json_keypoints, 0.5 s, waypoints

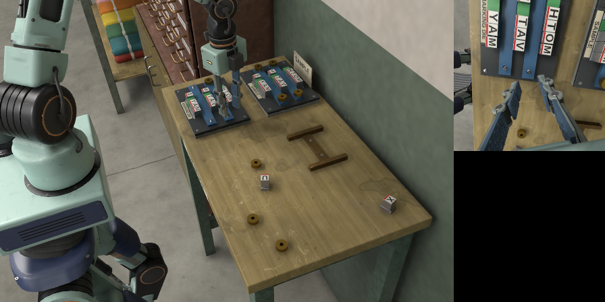R 442 179 935, 0 1 -100, 92 39 0, 35. Base. Camera 182 -706 1622, 19 71 -68, 94 -34 -9
{"arm": {"points": [442.1, 178.1, 1055.3, 416.6, 168.4, 935.2, 467.1, 189.5, 935.3]}, "base": [0.0, 0.0, 0.000]}

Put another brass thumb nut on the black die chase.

{"arm": {"points": [443.1, 105.6, 1055.2, 428.9, 82.0, 935.3, 456.2, 129.4, 935.2]}, "base": [-0.2, 0.1, 0.000]}
